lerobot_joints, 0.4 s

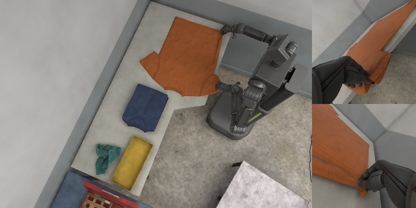R joints -7 35 0 98 29 -45 7, 482 -364 834, 14 0 -99, 99 0 14, 0, tips 13 34 106, 18 45 106, 3 46 106, -11 38 102, -23 40 92. L joints -15 37 -57 129 -39 -70 70, 279 96 839, 19 0 -98, -98 4 -19, 0, tips 12 -36 105, 19 -43 106, 4 -43 106, -10 -39 103, -24 -40 91. Torso joints 817. Base. Camera 284 954 2825, 17 -23 -96, -85 -53 -3
{"right_j1.pos": -6.7, "right_j2.pos": 34.5, "right_j3.pos": -0.4, "right_j4.pos": 97.9, "right_j5.pos": 29.4, "right_j6.pos": -44.9, "right_j7.pos": 6.7, "right_grip.pos": 0, "right_thumb_x.pos": 12.8, "right_thumb_y.pos": 33.8, "right_thumb_z.pos": 105.6, "right_index_x.pos": 18.2, "right_index_y.pos": 44.8, "right_index_z.pos": 106.1, "right_middle_x.pos": 2.9, "right_middle_y.pos": 46.0, "right_middle_z.pos": 106.2, "right_ring_x.pos": -10.7, "right_ring_y.pos": 38.4, "right_ring_z.pos": 102.2, "right_little_x.pos": -23.3, "right_little_y.pos": 40.2, "right_little_z.pos": 91.9, "left_j1.pos": -14.8, "left_j2.pos": 36.7, "left_j3.pos": -56.9, "left_j4.pos": 129.1, "left_j5.pos": -38.7, "left_j6.pos": -69.7, "left_j7.pos": 70.0, "left_grip.pos": 0, "left_thumb_x.pos": 12.3, "left_thumb_y.pos": -35.8, "left_thumb_z.pos": 105.4, "left_index_x.pos": 18.6, "left_index_y.pos": -43.5, "left_index_z.pos": 105.9, "left_middle_x.pos": 3.9, "left_middle_y.pos": -42.9, "left_middle_z.pos": 106.2, "left_ring_x.pos": -10.5, "left_ring_y.pos": -38.6, "left_ring_z.pos": 102.6, "left_little_x.pos": -23.6, "left_little_y.pos": -39.8, "left_little_z.pos": 91.4, "t1.pos": 816.6, "forward.pos": 0.0, "left.pos": 0.0, "turn_left.pos": 0.0}

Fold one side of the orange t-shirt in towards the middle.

{"right_j1.pos": -16.0, "right_j2.pos": 35.6, "right_j3.pos": 3.9, "right_j4.pos": 103.7, "right_j5.pos": 30.3, "right_j6.pos": -41.0, "right_j7.pos": 7.2, "right_grip.pos": 0, "right_thumb_x.pos": 19.4, "right_thumb_y.pos": 77.2, "right_thumb_z.pos": 76.9, "right_index_x.pos": 15.0, "right_index_y.pos": 20.4, "right_index_z.pos": 92.2, "right_middle_x.pos": 4.3, "right_middle_y.pos": 31.6, "right_middle_z.pos": 98.2, "right_ring_x.pos": -10.5, "right_ring_y.pos": 38.1, "right_ring_z.pos": 101.7, "right_little_x.pos": -23.1, "right_little_y.pos": 40.7, "right_little_z.pos": 91.9, "left_j1.pos": -21.5, "left_j2.pos": 36.5, "left_j3.pos": -59.3, "left_j4.pos": 129.5, "left_j5.pos": -50.3, "left_j6.pos": -68.8, "left_j7.pos": 74.1, "left_grip.pos": 0, "left_thumb_x.pos": 19.7, "left_thumb_y.pos": -80.2, "left_thumb_z.pos": 76.9, "left_index_x.pos": 14.3, "left_index_y.pos": -16.8, "left_index_z.pos": 90.7, "left_middle_x.pos": 4.3, "left_middle_y.pos": -28.7, "left_middle_z.pos": 98.1, "left_ring_x.pos": -10.5, "left_ring_y.pos": -38.5, "left_ring_z.pos": 102.6, "left_little_x.pos": -23.6, "left_little_y.pos": -39.8, "left_little_z.pos": 91.4, "t1.pos": 816.2, "forward.pos": 0.1, "left.pos": 0.2, "turn_left.pos": 0.0}
